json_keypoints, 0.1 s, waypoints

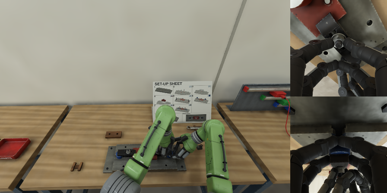R 519 -159 53, 0 65 -76, -100 0 0, 0, tips 18 -7 142, 18 6 141, -18 21 147, -18 -19 147. L 506 -111 85, -4 -6 -100, 77 -64 0, 11, tips 19 13 146, 18 -14 146, -18 -5 142, -18 5 142. Base. Camera 123 -4 712, 81 -2 -58, -2 -100 0
{"right": {"points": [518.7, -237.3, 144.3, 528.7, -158.8, 53.5, 508.7, -158.8, 53.5], "thumb": [18.4, -7.0, 142.5], "index": [18.4, 6.0, 141.4], "middle": [-18.4, 21.1, 146.7], "ring": [-18.4, -19.3, 146.7]}, "left": {"points": [511.1, -104.2, 204.6, 517.7, -120.9, 85.0, 493.9, -101.3, 84.9], "thumb": [19.4, 13.1, 146.0], "index": [18.4, -13.7, 146.1], "middle": [-18.4, -4.8, 142.5], "ring": [-18.4, 5.5, 142.3]}, "base": [0.0, 0.0, 0.000]}

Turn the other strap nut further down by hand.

{"right": {"points": [518.2, -237.0, 145.0, 528.2, -158.6, 54.2, 508.2, -158.4, 54.4], "thumb": [18.4, 1.5, 137.9], "index": [18.4, -6.7, 134.4], "middle": [-18.4, -6.8, 133.9], "ring": [-18.4, 8.9, 133.2]}, "left": {"points": [509.3, -100.3, 206.6, 507.3, -113.4, 86.9, 496.6, -96.5, 86.9], "thumb": [18.8, -6.8, 136.2], "index": [18.4, 15.3, 130.3], "middle": [-18.4, 13.3, 131.7], "ring": [-18.4, -14.1, 131.4]}, "base": [0.1, 0.0, 0.000]}
